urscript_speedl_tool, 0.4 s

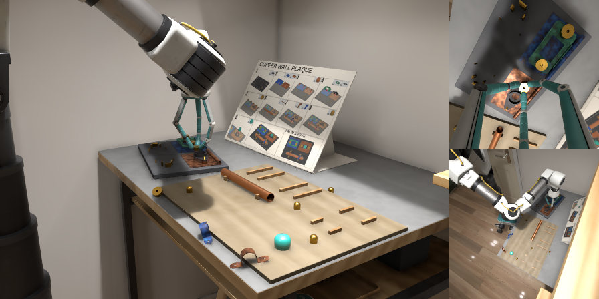R -84 359 1209, 0 100 -1, 91 0 41, 19, tips 0 -16 198, 14 8 199, -14 8 199. Base. Camera 406, 0 29 96, 100 1 0

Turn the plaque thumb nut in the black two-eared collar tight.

speedl(in_tool([0.001, 0.002, 0.000, 0.00, 0.00, 2.21]), a=5)
rq_move(249)
set_thumb([0.000, 0.000, 0.000])
set_index([0.000, 0.000, 0.000])
set_middle([0.004, 0.005, -0.002])
set_base([0.000, 0.000, 0.000])
